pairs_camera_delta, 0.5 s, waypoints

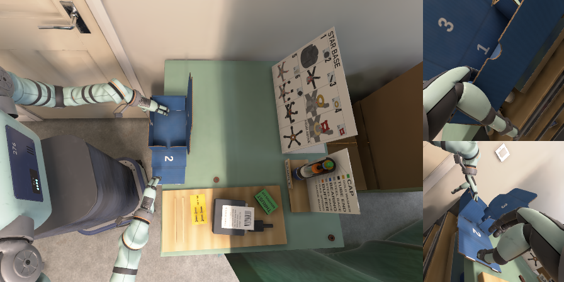R -208 163 853, 12 -30 95, 29 -90 -32, 36, tips 13 15 105, 18 63 105, 4 63 105. L -239 -124 979, 5 17 98, -99 -13 7, 81, tips 13 10 103, 18 -87 105, 3 -91 105. Base. Camera 930, 7 -27 -96

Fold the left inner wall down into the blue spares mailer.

R: position x=+0 y=-1 z=+0 grip=+1 thumb thumb_x=+1 thumb_y=-1 thumb_z=+0 | L: position x=-4 y=+1 z=+9 rotation rx=+0.1 ry=-2.3 rz=+0.4 grip=-11 thumb thumb_x=+0 thumb_y=+0 thumb_z=+0 index index_x=-1 index_y=+10 index_z=+2 middle middle_x=+1 middle_y=+24 middle_z=+2 | base forward=+0 left=+0 turn_left=+0.0
